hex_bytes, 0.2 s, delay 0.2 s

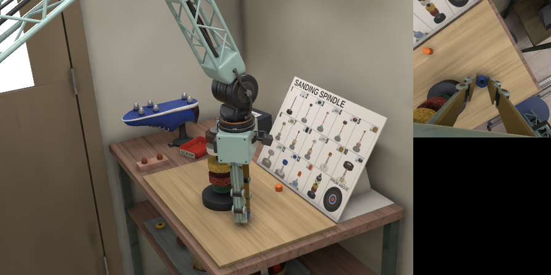R 33 810 1334, 0 100 0, -26 0 -96, 36. Camera 858, -3 41 91, 100 8 0

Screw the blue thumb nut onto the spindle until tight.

7BD7E55DA7FB8027B3D35
